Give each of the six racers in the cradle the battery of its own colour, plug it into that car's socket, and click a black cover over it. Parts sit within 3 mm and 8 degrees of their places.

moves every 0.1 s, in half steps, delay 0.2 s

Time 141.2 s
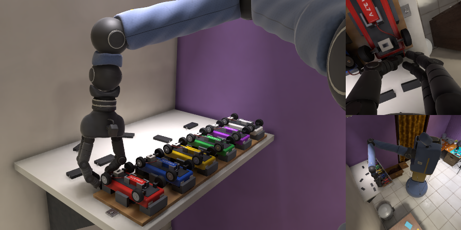C519 R458601420493599488412488454001t500488677i515514679m485508677e557486475

R501506496
R503508497
R501508496t500503499i500493497
R500506494t500503499i500492497m500499500
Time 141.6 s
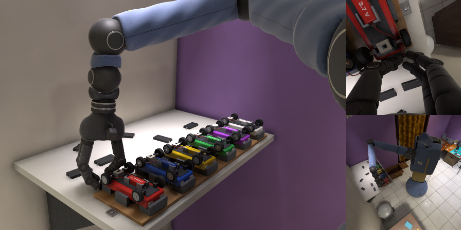C519 R457602421493599491412490454000t500489676i515515679m485508677e556486475

R499506491t500504499i500491497
R499504489t500505498m500498499
R498504487i500491497
hold
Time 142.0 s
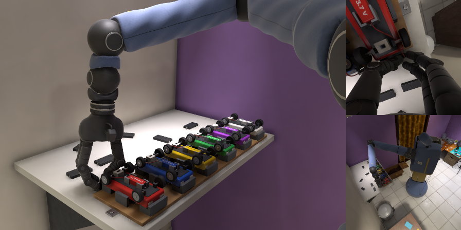C519 R457603420493599491412490454000t500489676i515515679m485507677e555487475

R500504492
R500500492
R502496494
R504496495
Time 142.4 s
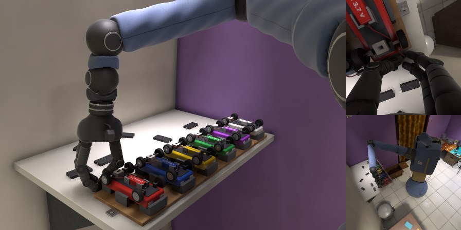C519 R456603419493599491412490454000t500490675i515515679m485507676e554487475

hold
hold
R505472497499498502500t500509497i500485494m500496499e509454492
R508446500499494504500t500515493i500481491m500491496e514418481
